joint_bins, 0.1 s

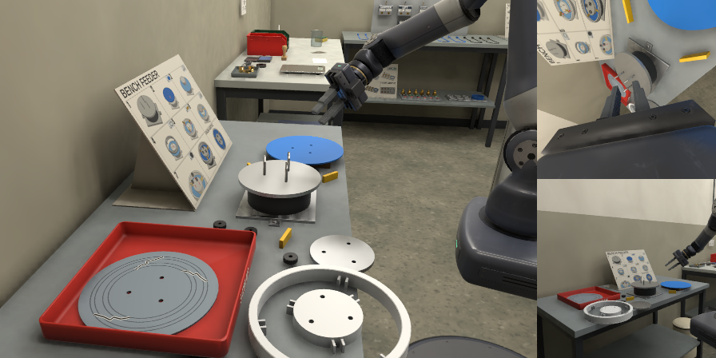R joints 20 24 97 61 63 -13, 526 20 173, 42 68 -60, -41 -45 -79, 24. Torso joints 455. Camera 216 1001 479, 37 -83 -42, -91 -42 1

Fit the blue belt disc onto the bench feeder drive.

144 136 127 138 140 110 55 128
